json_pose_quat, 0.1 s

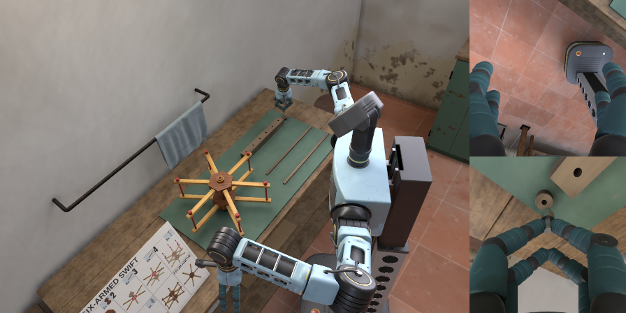R 359 -718 104, 4 -21 -98, 98 20 0, 2, tips 19 -9 130, 19 10 130, -19 6 128, -19 -5 128. L 390 417 397, 0 0 -100, 0 -100 0, 112, tips 19 66 131, 19 -66 131, -19 -66 131, -19 66 131. Base. Camera 199 839 1404, 20 -65 -73, -98 -17 -11
{"right": {"position": [0.359, -0.718, 0.104], "rotation": [0.083, 0.627, 0.772, -0.067], "gripper": 0.002, "thumb": [0.019, -0.009, 0.130], "index": [0.019, 0.010, 0.130], "middle": [-0.019, 0.006, 0.128], "ring": [-0.019, -0.005, 0.128]}, "left": {"position": [0.390, 0.417, 0.397], "rotation": [0.001, -1.000, -0.001, 0.001], "gripper": 0.112, "thumb": [0.019, 0.066, 0.131], "index": [0.019, -0.066, 0.131], "middle": [-0.019, -0.066, 0.131], "ring": [-0.019, 0.066, 0.131]}, "base": [0.000, 0.000, 0.000]}

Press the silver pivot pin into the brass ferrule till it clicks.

{"right": {"position": [0.377, -0.671, 0.142], "rotation": [0.086, 0.587, 0.803, -0.063], "gripper": 0.000, "thumb": [0.019, 0.002, 0.125], "index": [0.019, -0.008, 0.121], "middle": [-0.019, -0.008, 0.122], "ring": [-0.019, 0.009, 0.121]}, "left": {"rotation": [0.000, -1.000, -0.001, 0.000]}}
